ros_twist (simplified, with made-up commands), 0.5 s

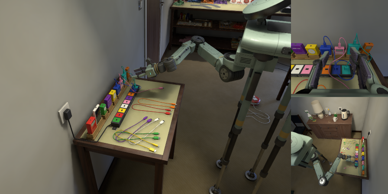R 798 172 154, 90 16 -41, 18 -98 1, 60. Base. Camera 200 1275 872, 35 -73 -58, -90 -43 0

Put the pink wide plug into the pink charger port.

twist: {linear: {x: -0.089, y: -0.014, z: 0.018}, angular: {x: -0.11, y: 0.71, z: -0.01}}
gripper: {position: 0.060}
cmd_vel: {linear: {x: 0.000, y: 0.000}, angular: {z: 0.000}}
